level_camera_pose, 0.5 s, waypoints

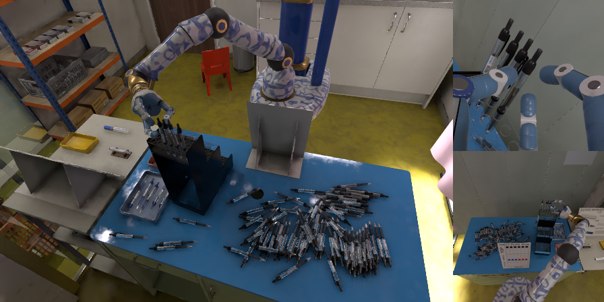R -221 457 527, 43 2 -90, -90 -2 -43, 27, tips 0 -22 146, 19 11 147, -19 11 146. Base. Camera 858, -5 73 68, 100 7 0
R445614382543502410410498457027t500500500i500500500m500500500 B500500500

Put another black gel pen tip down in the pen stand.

R445610390542508410409506458027
